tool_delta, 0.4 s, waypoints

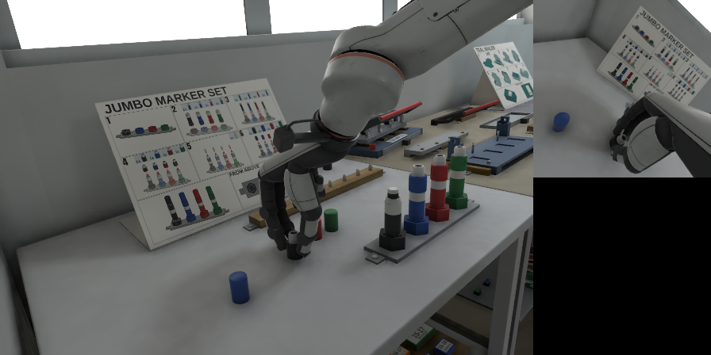R 17 288 525, 1 100 0, -58 0 82, 17, tips 22 44 176, 34 83 178, 8 83 178, -14 57 86, -30 57 78. Base. Camera 1167, -3 32 95, 100 10 0

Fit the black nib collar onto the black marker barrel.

R500500494500500500485t501519495i498491497m500491497r500501495l500502495 B500500500
